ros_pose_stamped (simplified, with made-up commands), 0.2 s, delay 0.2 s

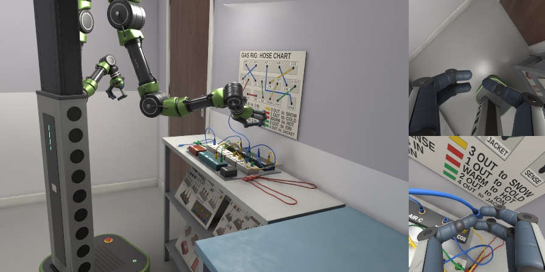R 473 -656 1058, 83 -34 -44, -4 -83 55, 0, tips 0 -8 127, 12 13 131, -12 0 128. L 358 340 1058, 11 33 -94, 48 -84 -24, 16, tips 0 17 130, 12 -16 131, -12 -16 130. Base. Camera -692 -1406 1334, 71 66 -24, 69 -72 3
right_pose: {position: {x: 0.4730, y: -0.6556, z: 1.0578}, orientation: {x: 0.840, y: 0.118, z: 0.458, w: 0.265}}
right_gripper: {position: 0.0000}
right_thumb: {thumb_x: 0.0000, thumb_y: -0.0076, thumb_z: 0.1265}
right_index: {index_x: 0.0115, index_y: 0.0128, index_z: 0.1312}
right_middle: {middle_x: -0.0115, middle_y: -0.0004, middle_z: 0.1279}
left_pose: {position: {x: 0.3583, y: 0.3397, z: 1.0582}, orientation: {x: -0.955, y: -0.239, z: -0.093, w: 0.149}}
left_gripper: {position: 0.0161}
left_thumb: {thumb_x: 0.0000, thumb_y: 0.0171, thumb_z: 0.1298}
left_index: {index_x: 0.0115, index_y: -0.0160, index_z: 0.1307}
left_middle: {middle_x: -0.0115, middle_y: -0.0161, middle_z: 0.1305}
base: {forward: 0.0000, left: 0.0000, turn_left: 0.000}

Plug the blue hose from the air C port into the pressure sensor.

right_pose: {position: {x: 0.4038, y: -0.7294, z: 1.0417}, orientation: {x: 0.875, y: -0.068, z: 0.436, w: 0.200}}
right_thumb: {thumb_x: 0.0000, thumb_y: -0.0015, thumb_z: 0.1226}
right_index: {index_x: 0.0115, index_y: 0.0029, index_z: 0.1260}
right_middle: {middle_x: -0.0115, middle_y: -0.0035, middle_z: 0.1258}
left_thumb: {thumb_x: 0.0000, thumb_y: 0.0176, thumb_z: 0.1300}
left_index: {index_x: 0.0115, index_y: -0.0155, index_z: 0.1311}
left_middle: {middle_x: -0.0115, middle_y: -0.0153, middle_z: 0.1309}
